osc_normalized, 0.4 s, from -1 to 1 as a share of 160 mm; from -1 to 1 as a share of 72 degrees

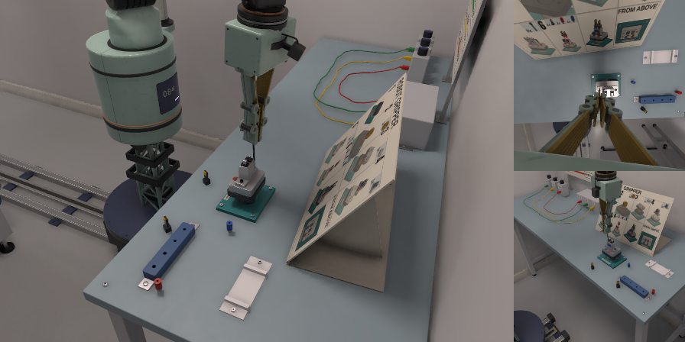R 635 -381 177, -6 1 -100, -18 -98 0, 3. Camera 928 -1037 629, -31 73 -61, 91 41 2

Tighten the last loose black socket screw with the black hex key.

[-0.005, 0.006, 0.004, -0.007, 0.001, 0.487, 1.00]
